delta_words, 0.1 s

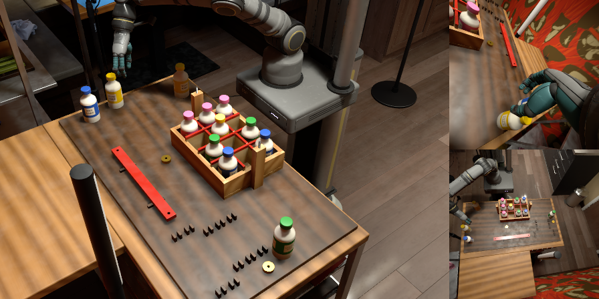R -298 813 1227, 1 100 0, -26 0 -97, 36, tips 13 15 104, 20 63 105, 5 64 105. Base. Camera 977, 0 68 73, 100 0 0

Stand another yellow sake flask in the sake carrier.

R left 48 down 11 away 17 cw 8 tipleft 1 close 1t500500500i500500500m500500500 B500500500
